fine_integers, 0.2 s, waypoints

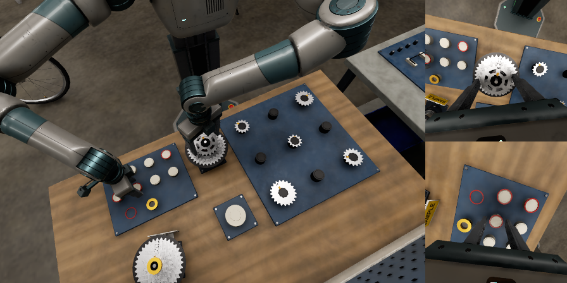R 510 -429 29, 0 0 -100, -97 -25 0, 53. L 477 -134 134, 0 0 -100, -42 91 0, 95. Base. Camera 796 -178 799, -42 9 -90, 33 94 -6
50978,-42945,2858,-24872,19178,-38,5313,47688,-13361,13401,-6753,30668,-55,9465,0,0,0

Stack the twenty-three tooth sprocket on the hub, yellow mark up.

50985,-42959,2838,-24877,19173,-60,5313,47659,-13303,12503,-6745,30674,-24,8446,-4,-3,2
